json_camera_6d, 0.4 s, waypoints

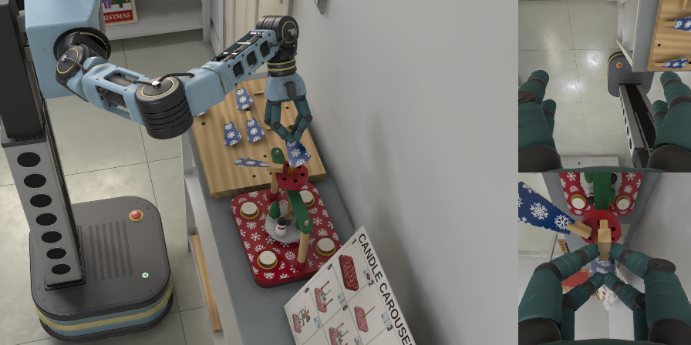R 68 -82 1598, 14 93 35, 95 -23 23, 6, tips 19 -12 131, 19 11 131, -19 4 130, -19 -7 130. L -155 -560 1995, -4 65 76, 23 74 -63, 112, tips 19 66 131, 19 -66 131, -19 -66 131, -19 66 131. Base. Camera 1475, 4 -65 -76
{"right": {"position": [0.068, -0.082, 1.598], "rotation": [-0.291, -0.294, 0.910, 0.946, -0.232, 0.227], "gripper": 0.006, "thumb": [0.019, -0.012, 0.131], "index": [0.019, 0.011, 0.131], "middle": [-0.019, 0.004, 0.130], "ring": [-0.019, -0.007, 0.130]}, "left": {"position": [-0.155, -0.560, 1.995], "rotation": [0.973, -0.147, 0.176, 0.226, 0.745, -0.628], "gripper": 0.112, "thumb": [0.019, 0.066, 0.131], "index": [0.019, -0.066, 0.131], "middle": [-0.019, -0.066, 0.131], "ring": [-0.019, 0.066, 0.131]}, "base": [0.000, 0.000, 0.000]}

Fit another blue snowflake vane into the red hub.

{"right": {"position": [0.089, -0.014, 1.553], "rotation": [-0.288, -0.283, 0.915, 0.946, -0.231, 0.227], "gripper": 0.000, "thumb": [0.019, -0.001, 0.126], "index": [0.019, -0.007, 0.123], "middle": [-0.019, -0.009, 0.123], "ring": [-0.019, 0.008, 0.123]}, "left": {"position": [-0.155, -0.559, 1.994], "rotation": [0.973, -0.148, 0.175, 0.226, 0.745, -0.628], "gripper": 0.112, "thumb": [0.019, 0.066, 0.131], "index": [0.019, -0.066, 0.131], "middle": [-0.019, -0.066, 0.131], "ring": [-0.019, 0.066, 0.131]}, "base": [0.000, 0.000, 0.000]}
